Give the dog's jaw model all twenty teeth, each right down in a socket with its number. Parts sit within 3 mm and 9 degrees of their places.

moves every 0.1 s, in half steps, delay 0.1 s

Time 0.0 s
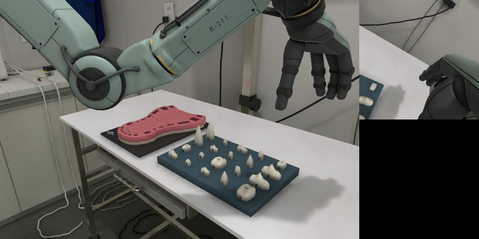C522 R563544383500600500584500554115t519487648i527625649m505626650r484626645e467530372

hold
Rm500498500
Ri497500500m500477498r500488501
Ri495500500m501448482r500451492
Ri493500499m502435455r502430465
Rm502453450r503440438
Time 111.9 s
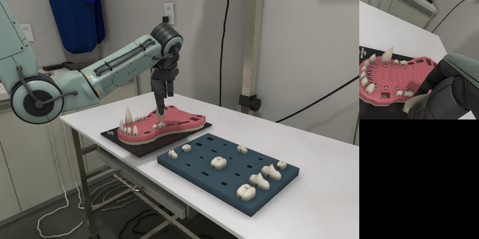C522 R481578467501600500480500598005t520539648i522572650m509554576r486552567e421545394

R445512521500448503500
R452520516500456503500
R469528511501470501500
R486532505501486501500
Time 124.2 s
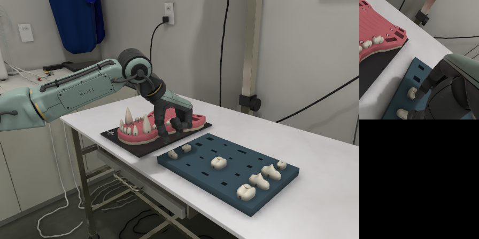C522 R493591436500600501576500566013t519534648i521578650m508552590r487548580e395547379

hold
R500500500500500500500
hold
R500504500
R501516499
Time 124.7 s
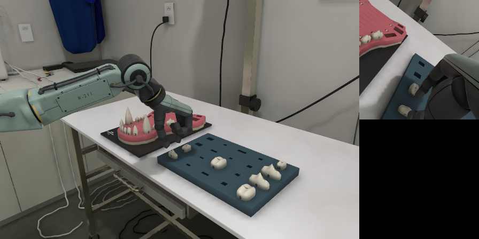C522 R493593435500600500576500565013t519534648i521578650m508552590r487548580e395547379

R501526499t500503500i500498500
R500534500i500496499m500500499
R500536500t500501500i500499500m501500500
R499530499t500502500i500496500
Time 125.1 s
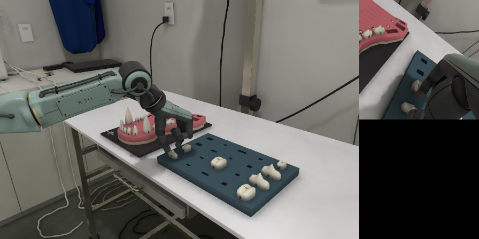C522 R493599435500600500576500565009t519536648i521576650m508552589r487548580e394547379

R499520499t500504500
Ri500495500m499500500
Rt500504500i501495500m499500500
Rt500504500i501495500
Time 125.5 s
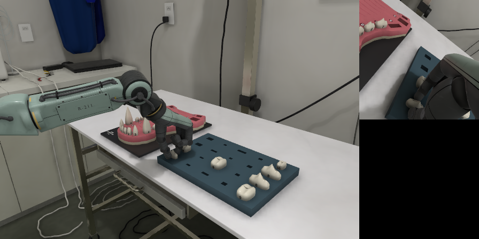C522 R493603435500600500576500565005t519539648i521573650m508552590r487548580e394547379

Rt500501500i500499500
Rt500503499i500496499m500500499r500500499
Rt501506498i501493497m500500496r500500496
R500492500
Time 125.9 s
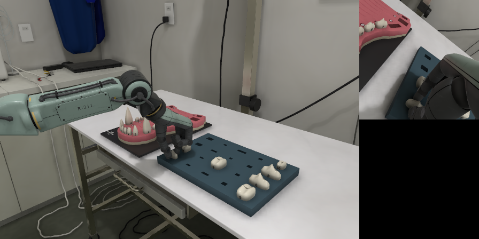C522 R493603435500600500576500565003t519540649i521571651m508552590r487548579e394547379

R500472500t501507498i501493498m500500496r500500496
R500446503500502500500m500500496r500500497
R500424508500504500500r500500497
R493420524500512500500m500500496r500501497
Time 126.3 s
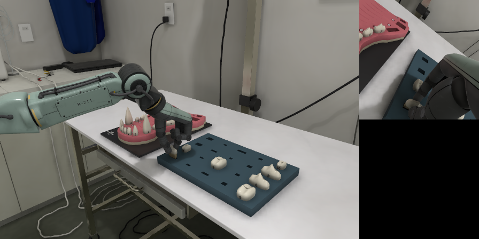C522 R493594435500600500577500564002t520540648i521569650m508553584r487549574e394547379

R482434551500524500500
R477454570499530501500m500500496r500501497
R475472575499534501500
R475486575501534501500
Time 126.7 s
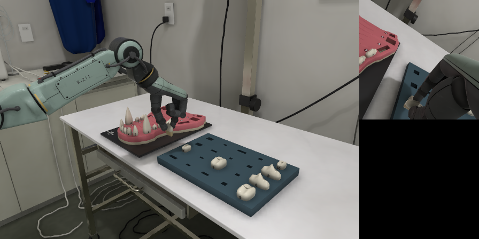C522 R490582445500600500586500551002t520540648i521569650m508553580r487550571e397547379

R474492576501534501500m500501499r500501499
R472494580501536501500
R471498587500540500500
R468500593500544500500
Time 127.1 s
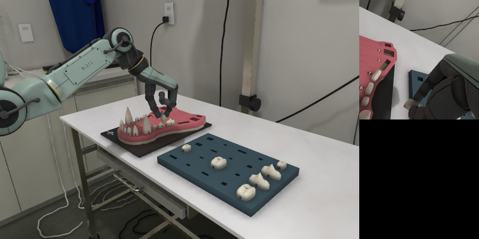C522 R484580462500600500596500526002t520540648i521569650m508554578r487551569e404547385

R466500603501546501500
R463500608501550501500
R465498604500548500500
R466498597500544500500
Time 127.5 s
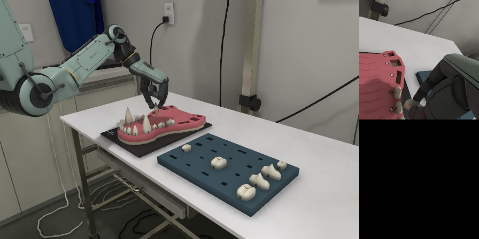C522 R476580484500600500600500491002t520540648i521569650m508554578r487551569e412544406

R469500589501542501500
R474508576501536501500
R478514566501530501500
R482522551501524501500
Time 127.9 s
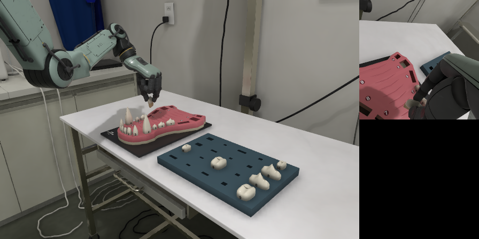C522 R469581505500600500591500458002t520540648i521569650m508554578r487551569e416532434

R490530530500514500500
R496528510
R499512501501500501500
R500502500501500501500
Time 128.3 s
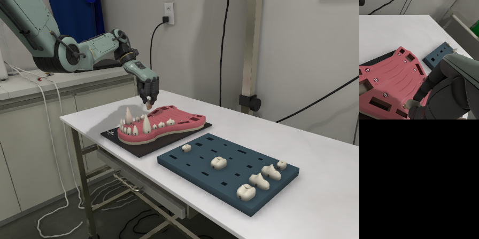C522 R467586511501600499586499449002t520540648i521569650m508554578r487551569e416528440

R501500499
hold
R500508500
R497520500
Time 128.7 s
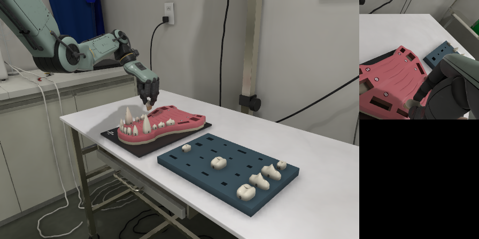C522 R467587511500600500586500449002t520540648i521569650m508554578r487551569e416528440

R497530500500502500500
R497532500
R499528501
R500524500
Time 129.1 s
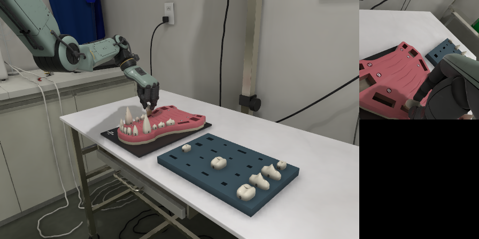C522 R466592511500600500586500448002t520540648i521569650m508554578r487551569e416528440

R500518500
R501516499
R500512500t500504499i500497499
R500506500t500499500i500499500
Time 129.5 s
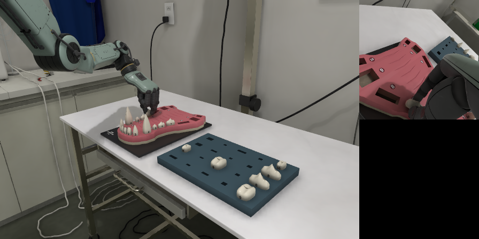C522 R466597511500600500586500448002t520540648i521569650m508554578r487551569e417527441

R500502500i500501500
Rt500499500
Rt500499500i500501500
Rt500499500i500502500
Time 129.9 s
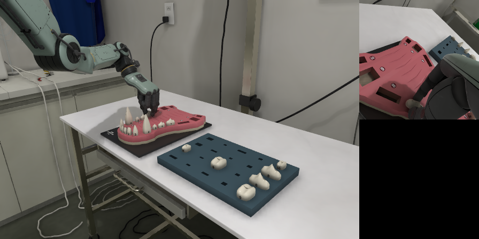C522 R466598511500600500586500448005t519539649i521571650m508554578r487551569e417527441

Rt500495500i499506500m500500501r500500501
Ri499507500m500498504r500499505
Rt500497500i499505500m500499504r500499506
R500498500m500500503r500499507
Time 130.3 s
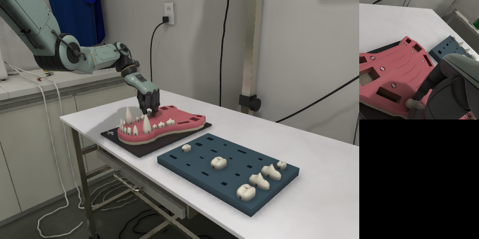C522 R466598511500600500586500448010t519535649i521576650m508553580r487550571e417527441

R500482500t500501500m500498505r500499506
R501462496m500498505
R512450478500502500500i500499500
R526450455500504500500m500501503
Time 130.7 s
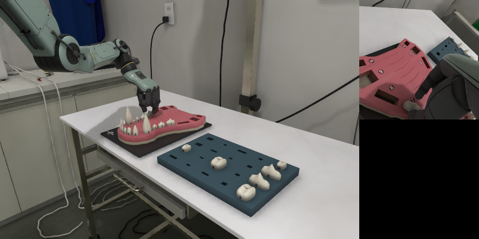C522 R467594511500600500586500448011t519535649i521578650m508551586r487549579e416528440

R545464426499506501500
R558480402499508501500m500501502
R565492389500508500500m500501502
R563498388499508499500t500499500i500501500
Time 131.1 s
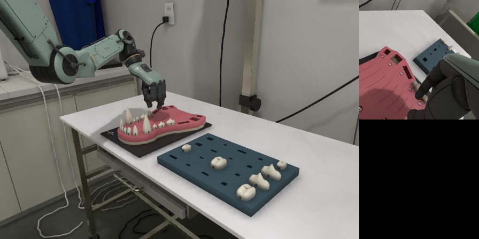C522 R475586496499600500584501445010t519535649i521577650m508552588r487549579e418535428

R563502388499510499500t500495500i499504500
R565502389499510499500t500492500i499508499
R563502390497508500500t500490500i499510499
R563502390497508500500t500492500i499508500
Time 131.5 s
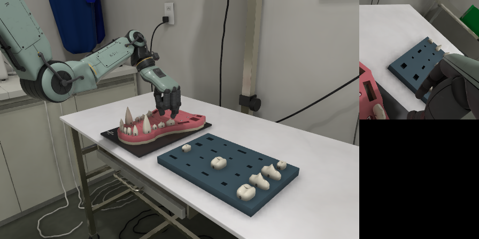C522 R489585472500600501580501440017t519531649i520581650m508552590r487549579e420541413

R562500389499508499500
R562500389499510499500
R563500390499510499500i500501500
R566502390499508499500
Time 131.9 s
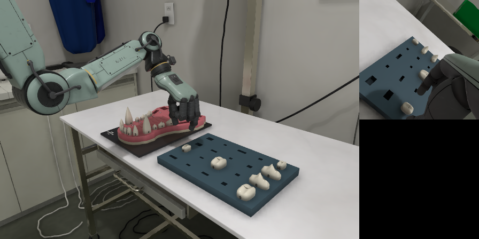C522 R503585447499600501576501435028t519523649i519589650m508552590r487549579e420544402

R565500389499508499500
R562500389497510497500
R563500390497510497500
R566500390499508499500
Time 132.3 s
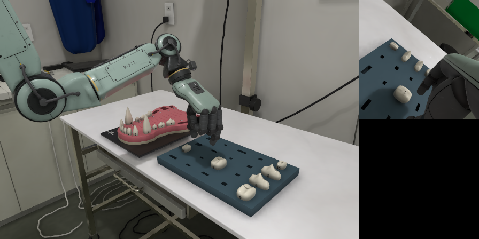C522 R517586423499600501571501430029t519523649i520589650m508552590r487549579e422545395

R566500390499508499500
R562502392499508499500
R556510403499508499500
R548520420499508499500
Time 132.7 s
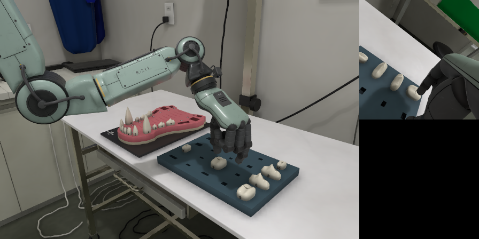C522 R531586399499600501567501426029t519523649i520589650m508552590r487549579e428544391

R530530451
R513534479
R504524496
hold
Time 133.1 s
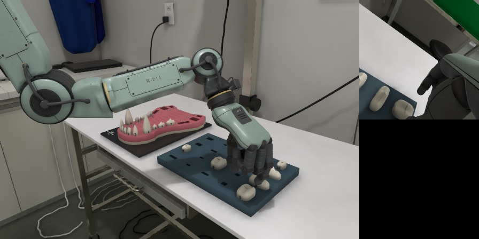C522 R538592387499600501564501424029t519523649i520589650m508552590r487549579e432543388

hold
R500502500
hold
R500510500
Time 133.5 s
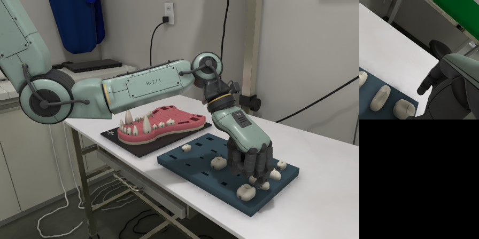C522 R538593387499600500564501424029t519523649i520589650m508552590r487549579e432543389

R501522501499500499500t501502500i500498500
R503532503
R501536501t501506499i501494499m500500498r500500499
R501532501t500502500i500497500m500500499r500500501
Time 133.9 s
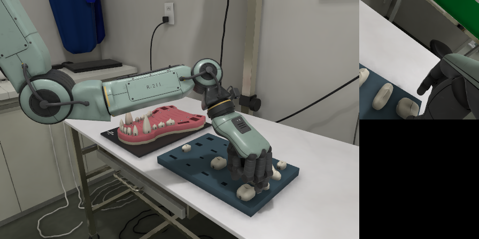C522 R538597387500600500564500424027t520524649i520588650m508552590r487549579e432543389

R500526500t500504500i500495500m499500500
R500514500m500500501
Rt500503500i500495500
Rt499503500i500495500
